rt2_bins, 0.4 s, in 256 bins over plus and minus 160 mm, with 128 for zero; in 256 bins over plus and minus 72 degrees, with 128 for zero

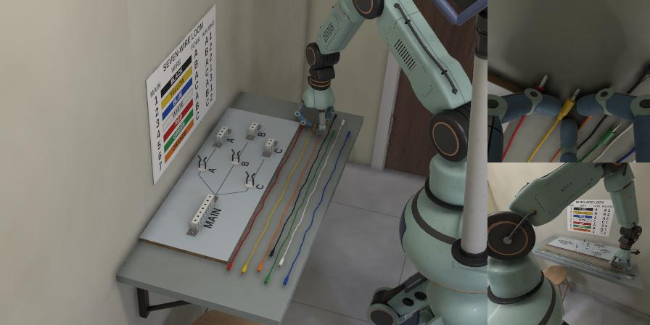R 387 -332 2, 0 1 -100, -100 0 0, 19, tips 0 -17 132, 15 9 133, -15 9 133. Base. Camera -9 1444 1254, 26 -75 -61, -94 -34 2

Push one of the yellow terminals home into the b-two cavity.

0 128 128 128 128 128 128 218 128 127 128 128 128 128 128 128 128 128 128 128
